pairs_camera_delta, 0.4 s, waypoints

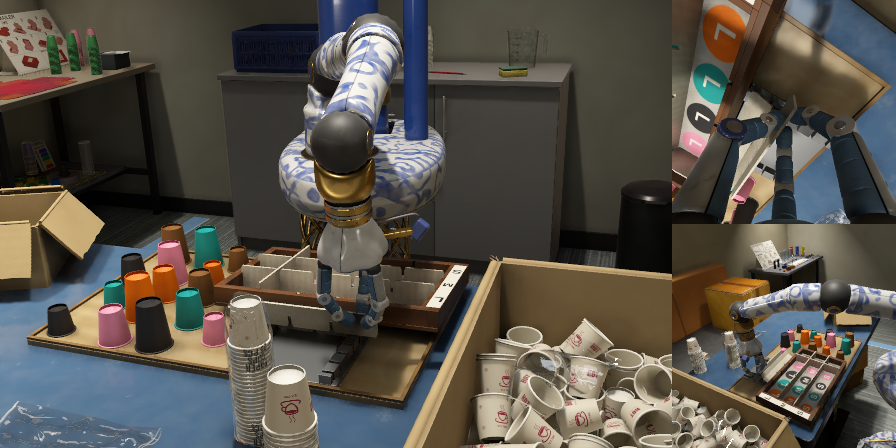R 32 122 1038, 10 88 47, -35 47 -81, 7, tips 0 -8 146, 12 7 147, -12 7 146. Base. Camera 546, -4 -94 -34

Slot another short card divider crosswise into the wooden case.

position x=-2 y=-16 z=-7 rotation rx=+0.0 ry=-0.2 rz=-0.1 grip=-7 thumb thumb_x=+0 thumb_y=+8 thumb_z=-5 index index_x=-1 index_y=-6 index_z=-2 middle middle_x=+1 middle_y=-6 middle_z=-2 | base forward=+0 left=+0 turn_left=+0.0
